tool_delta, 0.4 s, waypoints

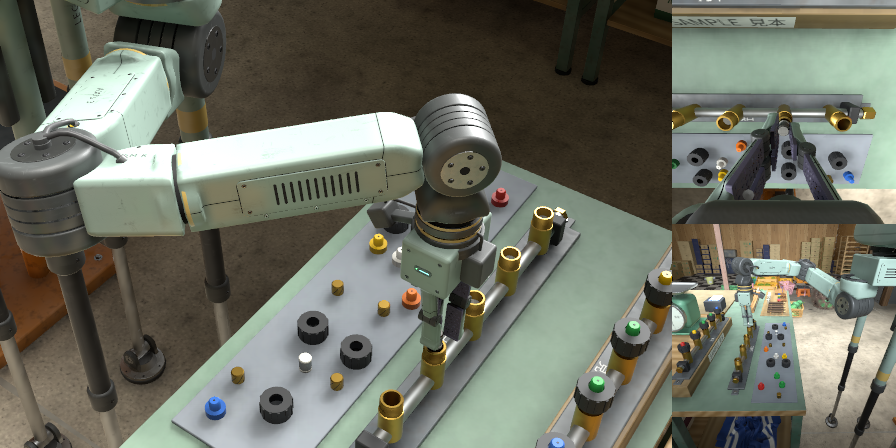R 104 804 687, 0 100 0, -58 0 -82, 13. Camera 916, 0 69 72, 100 0 0

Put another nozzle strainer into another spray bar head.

R500500513500500500511
